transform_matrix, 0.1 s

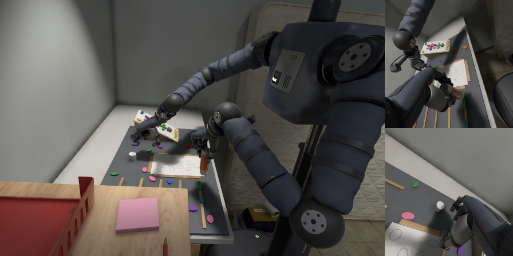R 538 -208 71, 0 0 -100, 97 -26 0, 33, tips 16 13 112, 15 80 113, 6 44 75, -10 40 66, -21 39 59. L 328 -15 133, 0 0 -100, -29 96 -1, 22, tips 16 -30 124, 24 -67 125, 6 -67 125, -10 -43 56, -22 -42 51. Base. Camera 509 637 531, -17 -90 -40, -98 15 9
right matrix: 0.261 0.965 0.005 0.538 0.965 -0.261 0.001 -0.208 0.002 0.004 -1.000 0.071; gripper: 0.033; thumb: 0.016 0.013 0.112; index: 0.015 0.080 0.113; middle: 0.006 0.044 0.075; ring: -0.010 0.040 0.066; little: -0.021 0.039 0.059
left matrix: -0.957 -0.289 0.003 0.328 -0.289 0.957 -0.004 -0.015 -0.002 -0.005 -1.000 0.133; gripper: 0.022; thumb: 0.016 -0.030 0.124; index: 0.024 -0.067 0.125; middle: 0.006 -0.067 0.125; ring: -0.010 -0.043 0.056; little: -0.022 -0.042 0.051
base: 0.000 0.000 0.000

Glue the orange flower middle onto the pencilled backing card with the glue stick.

right matrix: 0.106 0.994 0.000 0.504 0.994 -0.106 0.004 -0.219 0.004 0.000 -1.000 0.068; gripper: 0.023; thumb: 0.017 0.019 0.107; index: 0.016 0.076 0.109; middle: 0.006 0.043 0.075
left matrix: -0.957 -0.289 0.004 0.328 -0.289 0.957 -0.004 -0.015 -0.002 -0.005 -1.000 0.133; gripper: 0.007; thumb: 0.018 -0.055 0.115; index: 0.022 -0.052 0.120; middle: 0.006 -0.054 0.120; ring: -0.010 -0.043 0.055; little: -0.021 -0.042 0.051
